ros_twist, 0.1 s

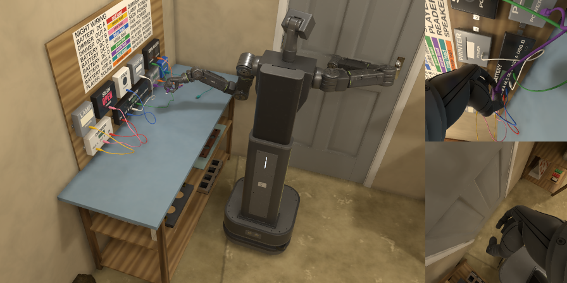R 464 -188 943, 34 62 -71, 21 -78 -59, 12, tips 14 22 91, 14 56 92, 6 37 63, -8 34 56, -18 33 50. L 20 655 925, -62 28 -73, 5 -92 -39, 2, tips 14 -28 91, 16 -47 93, 5 -38 53, -9 -35 48, -18 -34 44. Base. Camera -1674 -212 2120, 73 25 -64, 34 -94 3

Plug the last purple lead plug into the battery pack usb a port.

right_twist: {linear: {x: 0.000, y: 0.000, z: 0.000}, angular: {x: 0.00, y: 0.00, z: 0.00}}
right_gripper: {position: 0.012}
right_thumb: {thumb_x: 0.000, thumb_y: 0.000, thumb_z: 0.000}
right_index: {index_x: 0.000, index_y: 0.000, index_z: 0.000}
right_middle: {middle_x: 0.000, middle_y: 0.000, middle_z: 0.000}
right_ring: {ring_x: 0.000, ring_y: 0.000, ring_z: 0.000}
right_little: {little_x: 0.000, little_y: 0.000, little_z: 0.000}
left_twist: {linear: {x: -0.015, y: 0.012, z: 0.032}, angular: {x: -0.02, y: -0.07, z: -0.82}}
left_gripper: {position: 0.000}
left_thumb: {thumb_x: 0.000, thumb_y: 0.000, thumb_z: 0.000}
left_index: {index_x: 0.000, index_y: 0.000, index_z: 0.000}
left_middle: {middle_x: 0.000, middle_y: 0.000, middle_z: 0.000}
left_ring: {ring_x: 0.000, ring_y: 0.000, ring_z: 0.000}
left_little: {little_x: 0.000, little_y: 0.000, little_z: 0.000}
cmd_vel: {linear: {x: 0.000, y: 0.000}, angular: {z: 0.00}}
